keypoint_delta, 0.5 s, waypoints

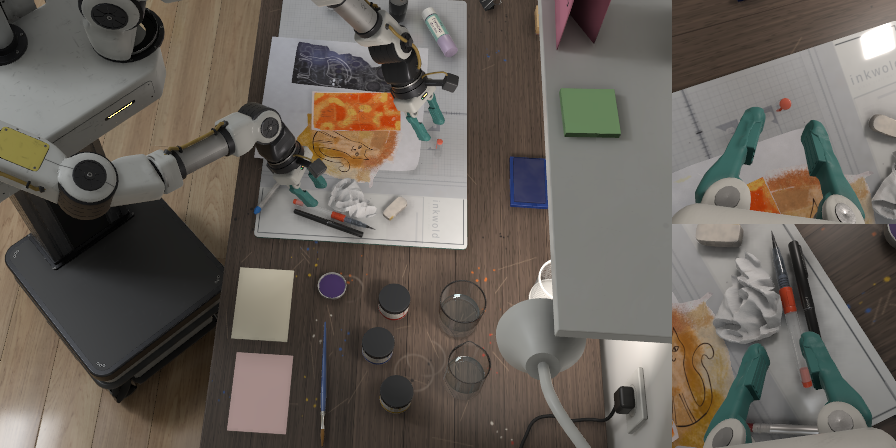R -38 1466 862, 48 85 -20, -38 0 -92, 27. L 182 1441 992, 43 84 -33, -61 0 -80, 32. Camera 1522, 0 88 48, 100 0 0

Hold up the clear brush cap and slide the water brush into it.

R509527491500499499500499499 L509522491
